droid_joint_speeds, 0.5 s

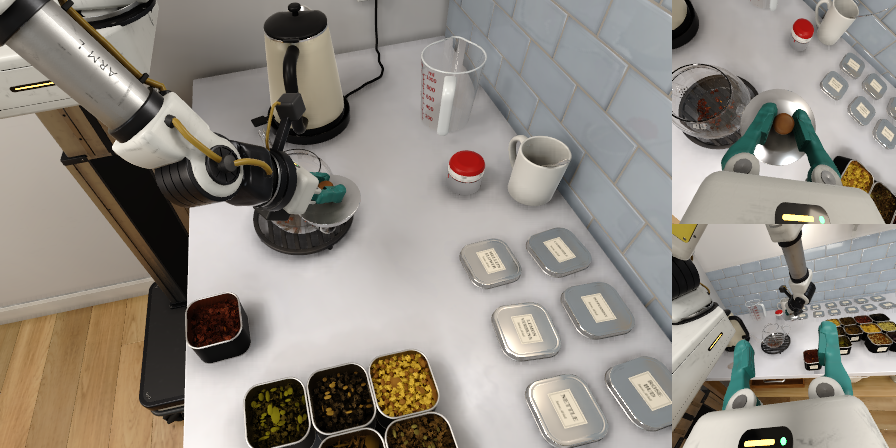R joints 64 54 61 131 -133 -54 -146, 345 -16 377, -9 99 -8, 99 9 7, 72. L joints -11 56 -32 117 -35 34 -38, 308 417 184, -37 64 -67, 86 51 1, 16. Torso joints 906. Camera 697 382 587, -63 7 -78, 20 98 -7

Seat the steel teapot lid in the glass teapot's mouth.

[0.00, 0.00, 0.00, 0.00, 0.00, 0.00, 0.00, 0.00, -0.06, -0.07, 0.02, 0.11, 0.04, 0.03, 0.06, 0.84, 0.000]
